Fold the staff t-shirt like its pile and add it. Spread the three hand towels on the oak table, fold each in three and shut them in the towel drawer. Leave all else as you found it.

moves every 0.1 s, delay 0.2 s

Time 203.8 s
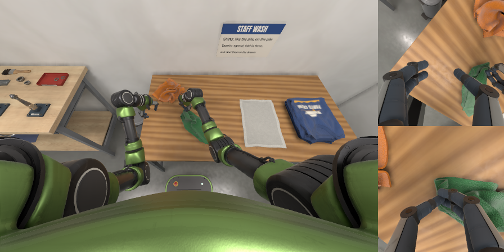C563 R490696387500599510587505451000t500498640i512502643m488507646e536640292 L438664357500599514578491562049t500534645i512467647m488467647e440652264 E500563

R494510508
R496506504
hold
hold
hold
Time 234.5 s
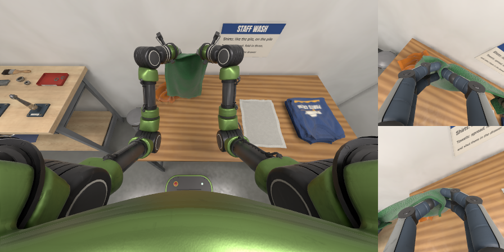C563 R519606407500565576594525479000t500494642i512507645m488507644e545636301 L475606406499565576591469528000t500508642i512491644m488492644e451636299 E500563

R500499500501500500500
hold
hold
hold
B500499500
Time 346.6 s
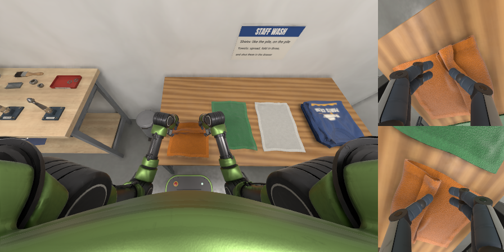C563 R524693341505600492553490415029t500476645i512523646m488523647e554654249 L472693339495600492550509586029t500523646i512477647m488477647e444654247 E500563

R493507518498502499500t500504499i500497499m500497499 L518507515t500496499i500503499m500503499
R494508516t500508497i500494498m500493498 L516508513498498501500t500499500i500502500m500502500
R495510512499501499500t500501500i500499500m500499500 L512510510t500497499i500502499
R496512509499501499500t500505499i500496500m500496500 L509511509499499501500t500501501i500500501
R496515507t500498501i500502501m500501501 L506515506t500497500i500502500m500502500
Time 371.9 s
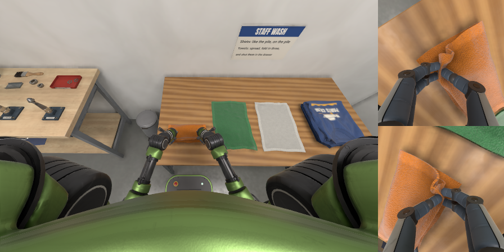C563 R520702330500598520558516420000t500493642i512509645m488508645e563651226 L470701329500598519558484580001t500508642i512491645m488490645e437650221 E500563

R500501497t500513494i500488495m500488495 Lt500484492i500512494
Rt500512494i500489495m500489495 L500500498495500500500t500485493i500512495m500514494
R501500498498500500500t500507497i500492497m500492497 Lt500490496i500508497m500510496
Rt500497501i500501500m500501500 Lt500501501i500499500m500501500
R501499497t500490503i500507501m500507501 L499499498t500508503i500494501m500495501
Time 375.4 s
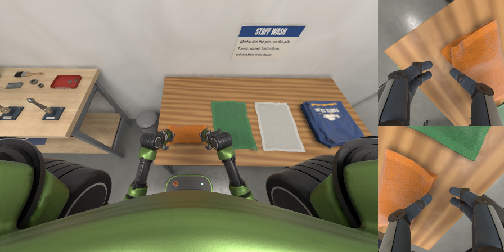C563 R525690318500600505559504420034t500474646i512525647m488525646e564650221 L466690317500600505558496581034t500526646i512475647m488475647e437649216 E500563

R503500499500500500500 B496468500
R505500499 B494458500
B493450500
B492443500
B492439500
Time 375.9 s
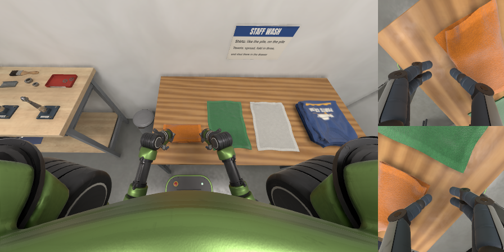C563 R526690317500600505559504419034t500474646i512525647m488525646e565650220 L467690316500600505558496581034t500526646i512475647m488475647e439649216 E500563

B491436500
B491435500
B491435500
B491438501
B492443501
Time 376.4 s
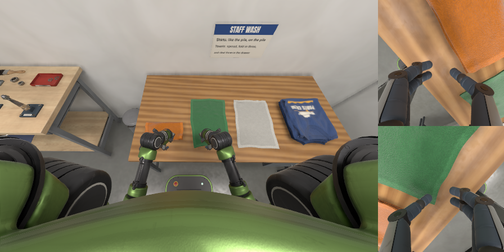C563 R525690317500600505559504419034t500474646i512525647m488525646e564650221 L466690317500600505558496581034t500526646i512475647m488475647e437649216 E500563

B493450500
B494457499
B495466500
B497477500
B498488500
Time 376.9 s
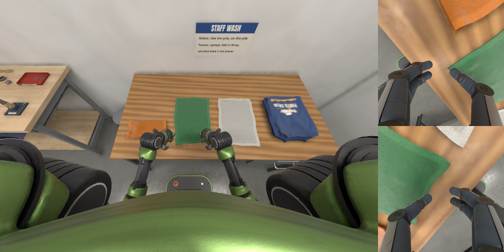C563 R524690318500600505559504419034t500474646i512525647m488525646e562650221 L465690317500600505558496581034t500526646i512475647m488475647e436649216 E500563

hold
hold
hold
hold
hold
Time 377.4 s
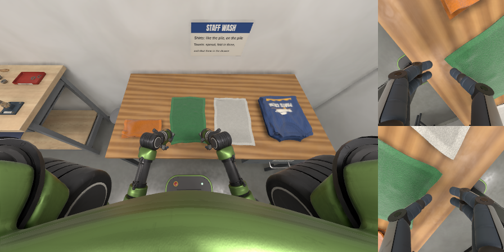C563 R524690318500600505559504420034t500474646i512525647m488525646e563650221 L465690317500600505558496581034t500526646i512475647m488475647e437649216 E500563

hold
hold
hold
hold
R499500504500501500500i500501500 L501500504500499500500
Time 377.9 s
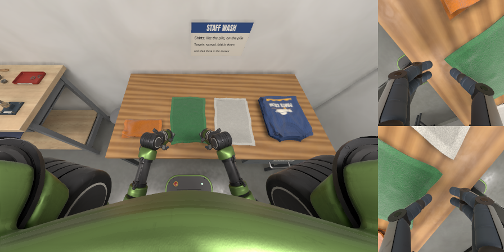C563 R524690318500600505559504419034t500474646i512525647m488525646e563650221 L466690317500600505558496581034t500526646i512475647m488475647e437649216 E500563

R500500510499502500500t500499500m500501500 L503500510499498500500t500501500i500499500m500499500
R500500518499503500500i500501500 L505500518499497500500
R500501525498504500500t500498500i500502500m500502500 L505501524498496500500t500502500i500498500m500498500
R499502530498505500500 L506502530498495500500
R498503534498506499500t500498500i500502500m500502500 L507503533497494500500t500502500i500498500m500498500
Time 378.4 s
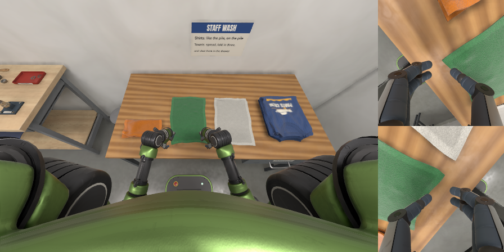C563 R524690320500600504558503418035t500473646i512526647m488526647e562651224 L466690320500600505557496582035t500527646i512475647m488474647e438650220 E500563

R498504536497506499500 L508504535497493501500i500498500
R499505536497506499500t500498500i500502500m500502500 L508505535497493501500t500502500i500498500m500498500
R499506536497507500500 L507506535498493501500
R499507535498506500500 L506507535498493500500i500499500
R498509535499505500500i500501500m500501500 L506509535498494500500i500499500m500499500
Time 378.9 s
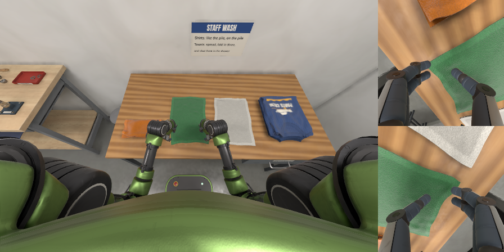C563 R524691334501600500551500414040t500471646i512528647m488528647e557653238 L469692333499600500550500587040t500529646i512472647m488472647e441653235 E500563

R498511534499503500500 L506511534499496500500
R498514534500502500500 L505514533
R499517532 L504517531
R499519525 L503519526
R500520518 L502520519
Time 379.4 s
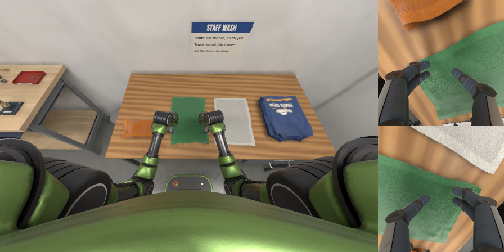C563 R523696348501600497545497411042t500470646i512529647m488529647e553654252 L472696347499600497543503590042t500530646i512471647m488471647e445654250 E500563

R500518511 L501518512
R500515506 L500516506
R500511502 L500511502
R500508500 L500507500
L500504499
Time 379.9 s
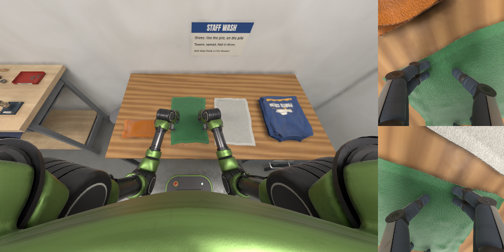C563 R523704356501600498545497411043t500470646i512529647m488529647e551653258 L472704355499600497543503590042t500530646i512471647m488471647e446653256 E500563

Rt500499500 Lt500501500
hold
Lt500499500i500501500
R500503499t500505499i500496499m500496499 Lt500495499i500504499m500504499
Rt500510498i500492498m500492498 Lt500491498i500508498m500507498
Rt500514497i500489498m500489498 Lt500488497i500509498m500509498
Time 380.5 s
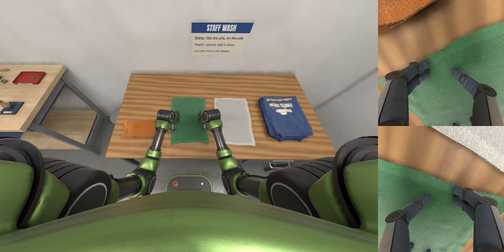C563 R522705357501600498545498411042t500470645i512530647m488530647e551653259 L472705356499600498543502590042t500529645i512470647m488470647e446653257 E500563

Rt500514496i500489498m500489498 L500502498t500489497i500509498m500509498
Rt500510497i500491498m500491498 Lt500491498i500508499m500508499
R499501498t500504500i500495500m500495500 L501501498
Rt500499502i500499501m500499501 Lt500498501m500503501
Rt500497502 Lt500501502i500501501
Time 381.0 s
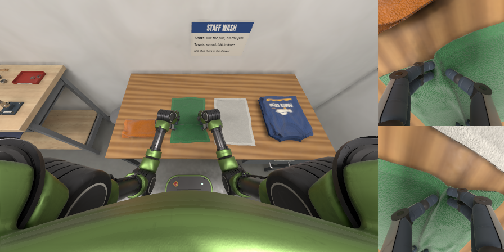C563 R522706357501600498545498411014t500486641i512518644m488518644e551653259 L472706356499600498543502590018t500516642i512481644m488481644e446653257 E500563

Rt500496502i500502501m500502501 L501500499i500499501m500500501
R499501499t500494503i500504502m500504502 Li500500501m500501501
Rt500493503
Rt500496502i500502502m500501502 L501501499t500500501i500501501
R499502498t500502500i500498500m500498500 L502501499t500496499i500504499m500504499
Rt500509497i500493498m500494498 Lt500494499i500505499m500506499
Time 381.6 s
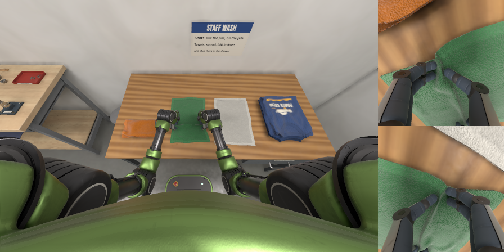C563 R522705357501600498545498411016t500484644i512517645m488517645e551653259 L473706356499600498543502590014t500515643i512484645m488483645e446653257 E500563

Rt500512495i500491497m500491497 Lt500496499m500504499
Rt500508497i500494498m500494498 Lt500499500i500501500m500502500
Rt500504499i500496499m500496499 Li500501501
R499500499i500498500m500498500
Rt500503500i500497500m500497500 Lt500498500i500502500m500503500
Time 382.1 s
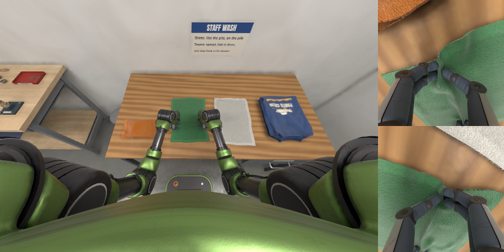C563 R522706357501600498545498411002t500492641i512511644m488512644e551653259 L473706356499600498543502590007t500511643i512487644m488487645e446653257 E500563

Rt500508497i500493498m500493498 Lt500493497i500506498m500507498
R499501499t500511495i500490497m500490497 L501501499t500488494i500510496m500511496
Rt500513494i500489496m500488496 Lt500483491i500514494m500514494
Rt500514492i500488495m500488495 Li500514494m500514494
R499500499t500516492i500487495m500487495 L501501499t500483491i500514494
Lm500514494
hold
R499501499t500516491i500486494m500486494 L501500498
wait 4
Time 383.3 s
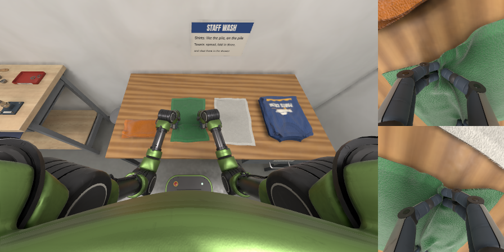C563 R521706357501600498545498411000t500493642i512509644m488509644e551653259 L473706356499600498543502590002t500509642i512490644m488490644e447653257 E500563

hold
R500495498 L499495499
R500489497501500500500 L498489498501500499500
R501481496502499500500t500517491 L498480498502501499500
R502473495503499501500 L497473497503501499500
R502466493504498501500 L498465496504502499500
R502460493504498501500 L498460494505502500500
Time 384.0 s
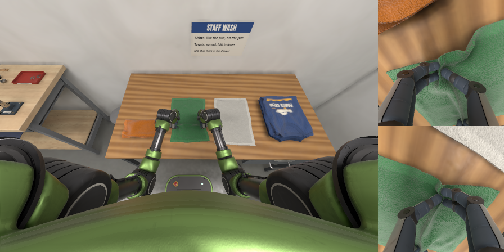C563 R521703356501600499545498411000t500493642i512509644m488509644e551653258 L473703355500600498543502590002t500509642i512490644m488490644e446653256 E500563

R502455492504497500500 L498456492505502500500
R502453491504497500500 L498453491504503500500
R501452489505497500500 L499452490504503500500
R501452488505497500500 L499451489504503500500i500514494
R500451488505497500500 L499452487505503500500
